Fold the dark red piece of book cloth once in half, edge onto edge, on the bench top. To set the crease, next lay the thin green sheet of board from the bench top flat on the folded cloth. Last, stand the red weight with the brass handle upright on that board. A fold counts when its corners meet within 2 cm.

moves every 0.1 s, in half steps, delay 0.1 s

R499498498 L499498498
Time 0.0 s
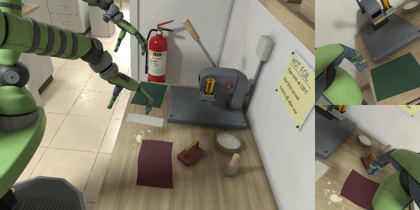C538 R479634414500600500600500491118t515472641i523610644m506610644e396542347 L471627519500600500400500509118t515527641i523390644m506390644e364536491

R497494499 L499494498
R497484499e500486500 L496484498e500486500
R496470498e500470500 L496468498e500470500
R498452497e500454500 L496450498e500454500
R498438497e499446498 L498436497e500446500
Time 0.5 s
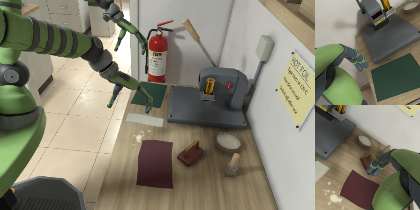C538 R479631414500600500600500491118t515472641i523610644m506610644e395538347 L471624519500600500400500509118t515527641i523390644m506390644e364532491

R499430498e499442498 L499430498e497442499
R497432499e499442498 L499432498e499442498
R496436498e500442500 L497436499e500442500
R498440497e500442500 L496440498e500442500
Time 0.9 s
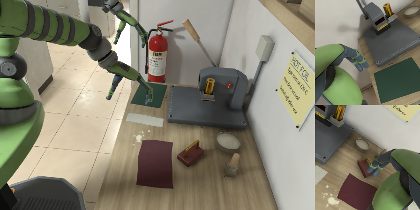C538 R479621414500600500600500492118t515472641i523610644m506610644e395529347 L471614519500600500400500509118t515527641i523390644m506390644e363524491

R498442497e500442500 L496440498e500442500
R499442498e501444502 L498442497e501442502
R497440499e501444502 L499440498e501442502
R497440499e502442499 L499440498e501442502
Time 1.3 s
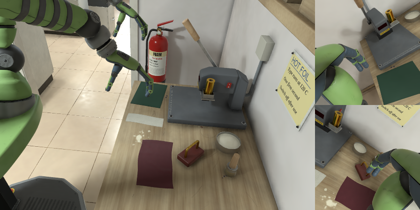C538 R479612414500600500600500492118t515472641i523610644m506610644e395520347 L471605519500600500400500509118t515527641i523390644m506390644e363515491

R496440498e502442499 L498438497e502442499
R498442497e500442500 L496440498e502442499
R498446497e501444502 L496444498e503442501
R499454498e503444505 L497452499e505444504
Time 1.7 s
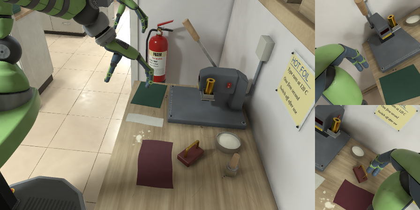C538 R479603414500600500600500491118t515472641i523610644m506610644e395511347 L471596519500600500400500509118t515527641i523390644m506390644e363505491

R497468499e505458504 L499466498e505458504
hold
L498492497
R498494497
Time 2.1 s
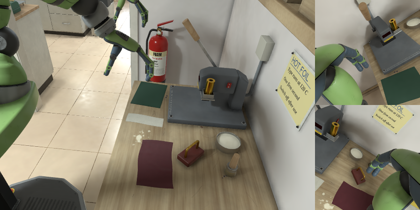C538 R479599415500600500600500492118t515472641i523610644m506610644e396506347 L471592519500600500400500509118t515527641i523390644m506390644e364500492

hold
hold
hold
hold
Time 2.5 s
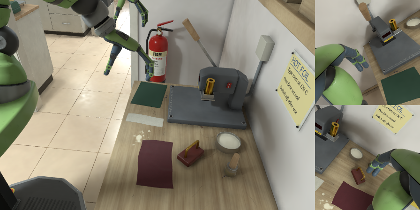C538 R479598414500600500600500492118t515472641i523610644m506610644e396506347 L471591519500600500400500509118t515527641i523390644m506390644e364500492

R500516488499492496500t500505502i500495500m500494500 L510512501505498497500t500495502i500505500m500506500
R502538477497484492500t500511502i500489500m500489500 L523528502511496491500t500490502i500511500m500511500
R501556466498474489500t500512502i500488500m500488500 L540548503516494485500t500489501i500512500m500512500
R501566461497468488500t500508503i500488500m500488500 L550560503521492481500t500492503i500512500m500512500
R497564459497464485500t500510500i500488500m500488500 L554566503523492480500t500489500i500512500m500512500
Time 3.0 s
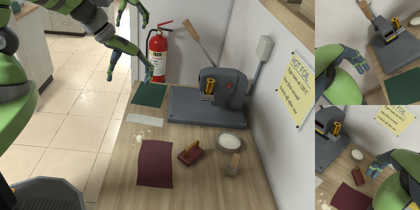C538 R480604411504600499600496500099t515484643i523598644m506599644e396506345 L475596520504600505400504507100t515517643i523402644m506402644e367501493

R495558460497462485500i500488500m500488500 L558566500523492477500t500486501i500512500m500512500
R493550464498460487500t500505498i500488500m500488500 L557564496522494476500i500512500m500512500
R493544464500458488500t500505500i500488500m500488500 L557562492521494474500i500512500m500512500
R494540466500458493500t500507499i500488500m500488500 L554558488521496474500i500512500m500512500
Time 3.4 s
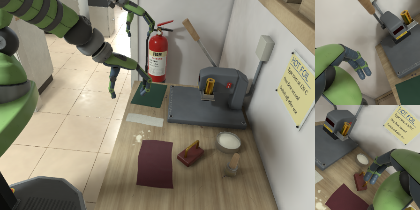C538 R481613406512599499597488521079t515489646i523583644m506583644e395506342 L485607521515597518401515504074t515506647i523417644m506417644e376504496

R497536466499458496500t500509500i500488500m500488500 L553554482519496474500t500495498i500512500m500512500
R499536465498458497500t500506501i500488500m500488500 L552550470517500472500t500495500i500505500m500505500
R505536463498460497500t500509501i500488500m500488500 L550548463514504470500t500491501i500504500m500504500
R506538462497458499500t500510501i500495500m500495500 L545542452510508467500t500488502i500502500
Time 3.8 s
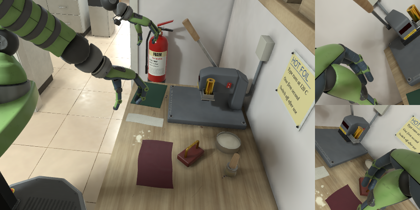C538 R481619401515599501590486542053t515499645i523567644m506567644e398507336 L495616520528592528404528504056t515500645i523429644m506429644e385508500

R511538462497458499500t500510501i500494500m500495500 L540536445505512468500t500496501i500501500m500501500
R515540461497458502500t500511501i500497500m500497500 L533530440499518469500t500497500i500504499m500503499
R519542459497458502500t500511501m500497500 L527526439494522473500i500501500m500501500
R523544459496458505500t500511500 L520526444489524476500t500496500
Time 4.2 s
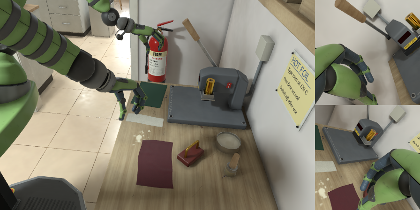C538 R483626395515599503578487561032t515513647i523560644m506560644e404512327 L502621512545585528411543511045t515492646i523433643m506432643e392513504

R525546457494458506500t499500500i500498500m500498500 L518528447486526478500t500499500
R529550457494458506500t500504500i499495498m500497499 L518532455483528482500t500493501i500504499m500502499
R531552456494460506500i500500499m500500499 L518536462483528485500t500498500i500499500m500499500
R533556455493460507500t500506500i500498499m500499499 L520542468481530486500m500499500
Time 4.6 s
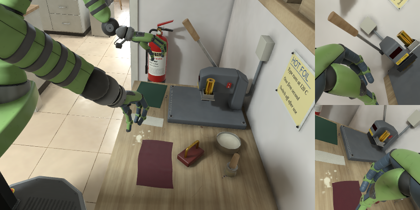C538 R487632390512599503564490576025t515518647i523558643m506558644e409516323 L506625504556581517417553519041t515489646i523433644m506432643e396518509

R534556454493460507500t500500499i501503501m500502500 L520548472482530488500
R536558453491460508500t500502500i500500501m500500501 L522556479481528489500
R538560451491460508500t500501500i500502501m500501501 L522562483481528489500
R539562450491460508500 L525566486482528490500e536598562
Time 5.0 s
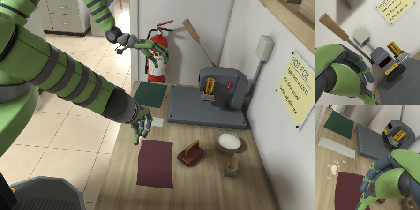C538 R493642382507600500544497590021t515522647i523558644m506559644e420526322 L510634498563578498425561526041t515487646i523432644m506431643e403531519

R540564452491460508500 L526570492483526489500
R542566451491460508500 L528574496485526491500
R544568450491460508500 L531578499485524491500
R543570453491462508500 L534582504485524491500
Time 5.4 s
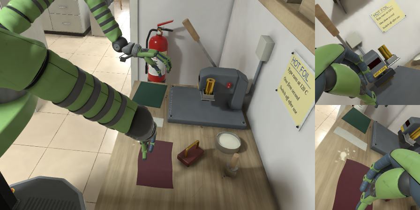C538 R499651376503600497526502596021t515523647i523559644m506559644e426534323 L515643496565574483432567530041t515487646i523431644m506431643e407543526

R540572455490466507500 L535584506485524491500
R527570468492476505500 L533580507486522493500
R514564481 L528570506490518495500
R504544492498494501500 L517548503493512497500
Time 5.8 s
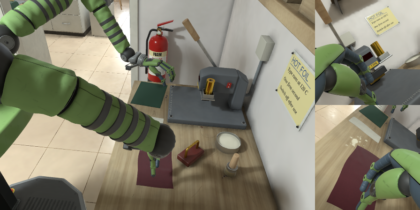C538 R506664368499600492506508599021t515523647i523559644m506559644e436550325 L521658496565568467440573533041t515487646i523431644m506431643e415565532

R499524496
hold
hold
R497500499
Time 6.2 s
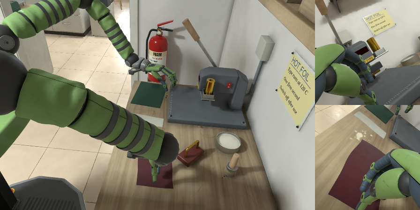C538 R506668368499600491505509600021t515523647i523559644m506559644e437552325 L523662497564567463442574533041t515487646i523431644m506431643e416569532

hold
hold
hold
R496498498 L498496497
R496496498 L496494498
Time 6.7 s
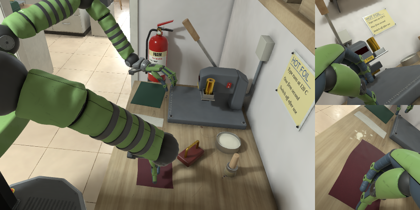C538 R506668368499600491505509600021t515523647i523559644m506559644e437552325 L523662497564567463442574533041t515487646i523431644m506431643e416569532

hold
R496496498 L496494498
hold
hold
hold
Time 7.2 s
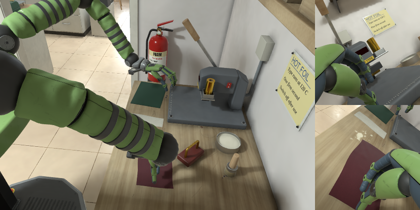C538 R506668368499600491505509600021t515523647i523559644m506559644e437552325 L522662497564567463442574533041t515487646i523431644m506431643e416568532

R500516500e508514512
R501532504
R502546506500498500500
R502546506
R499540503
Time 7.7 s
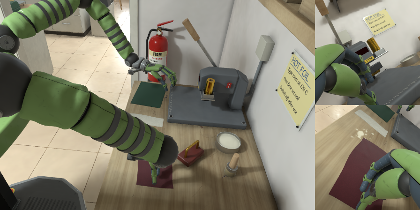C538 R506672368499600491505509600021t515523647i523559644m506559644e438554326 L522662497564567463442574533041t515487646i523431644m506431643e416568532

R500532500
hold
hold
R498508497
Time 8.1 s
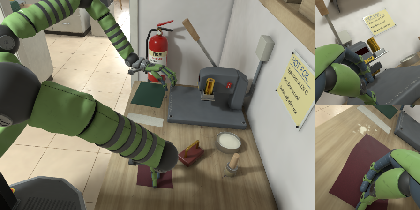C538 R506677369499600492504508600021t515522647i523558643m506559644e440558327 L522662496564567463442574533041t515487646i523431644m506431643e416568532

Ri500502501m500501500
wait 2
R498504497
R498500497t499503500i500499501m500498501
Rt500505500i500497501m500496501
Ri500496500m500495500
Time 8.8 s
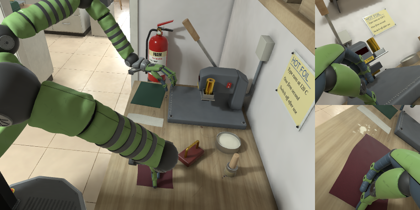C538 R506677369499600492504509600018t515524647i523557644m506557644e440558327 L522662497564567463442574533041t515487646i523431644m506431643e416569532

Rt500505500i500495500m500494500
Rt500505500i500495500m500494500
Ri500495500m500495500
Rt500505500i500495500m500494500
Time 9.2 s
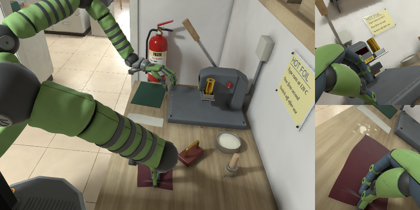C538 R506677369499600491504509600007t515528646i523550644m506550644e440558327 L522662496564567463442574533041t515487646i523431644m506431643e416568532

Ri500495500m500494500
Rt500505500i500495500m500494500
Ri500495500m500494500
Rt500505500i500495500
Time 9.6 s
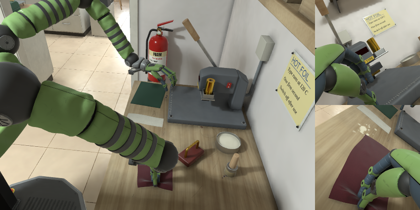C538 R506677369499600491504509600000t514530646i523544644m506543645e440558327 L522662496564567463442574533041t515487646i523431644m506431643e416568532

hold
Rt501502500i500499499m500498498
Rt501507500i499497498m500496498
Rt501513500i498494497m500495497
Rt501514499i498494497
R497498499i498494497
R496484505
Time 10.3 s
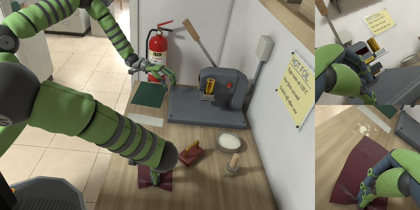C538 R506677369499600491504509600000t515530646i523541643m507542645e440558327 L522662496564567463442574533041t515487646i523431644m506431643e416568532

R497466514
R498446530497500499500m499494497
R499436546490500499500
R501434564483500499500
